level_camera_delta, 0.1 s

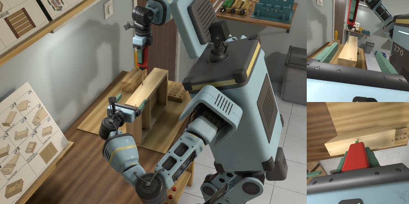R -49 899 1610, -2 100 0, 36 0 93, 42. L -89 973 1381, 38 0 92, 92 0 -38, 105. Base. Camera 1281, 0 58 81, 100 0 0

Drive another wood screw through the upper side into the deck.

R498519500499503498490 L498501501500500500500 B500500500
